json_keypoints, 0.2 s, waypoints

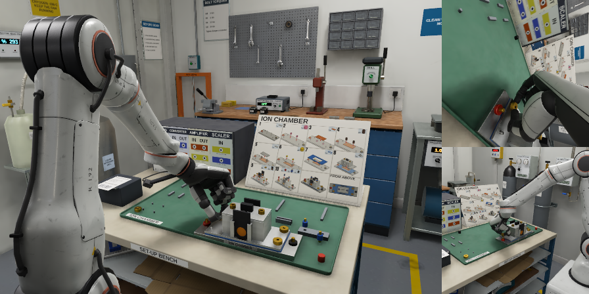R 602 0 33, -5 -54 -84, 100 -1 -5, 5, tips 22 46 155, 27 84 156, 9 63 91, -14 58 81, -31 59 73. Base. Camera -169 -343 491, 88 40 -27, 40 -91 -3
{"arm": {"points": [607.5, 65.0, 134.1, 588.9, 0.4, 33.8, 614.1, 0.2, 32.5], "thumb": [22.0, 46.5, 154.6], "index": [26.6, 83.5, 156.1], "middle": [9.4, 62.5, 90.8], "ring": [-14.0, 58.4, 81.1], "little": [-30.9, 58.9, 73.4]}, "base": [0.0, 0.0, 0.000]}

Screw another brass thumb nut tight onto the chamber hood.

{"arm": {"points": [614.7, 63.8, 133.3, 590.9, 1.1, 33.4, 610.7, -1.5, 32.3], "thumb": [26.4, 62.4, 147.2], "index": [28.2, 69.6, 149.0], "middle": [9.4, 63.7, 89.2], "ring": [-14.5, 60.2, 79.7], "little": [-30.4, 58.9, 73.0]}}
